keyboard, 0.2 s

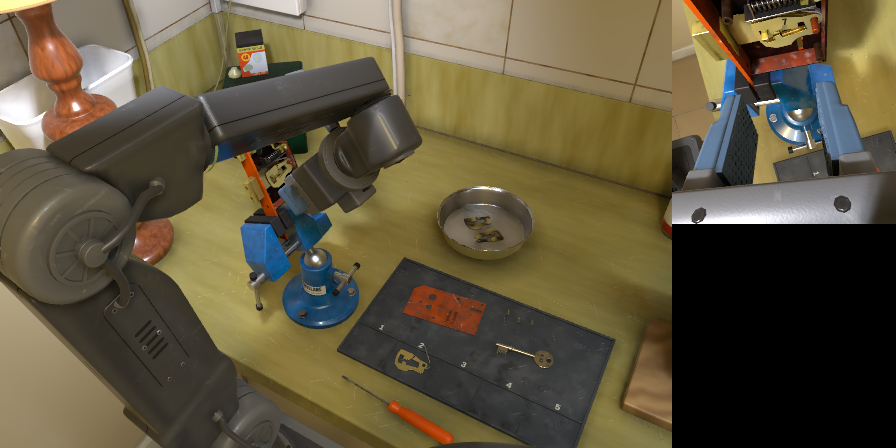R -68 469 568, -50 72 48, 66 -4 75, 42. Camera 700, -5 68 73, 100 7 0

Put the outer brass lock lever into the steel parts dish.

> a4 f2 w3 i1 x20
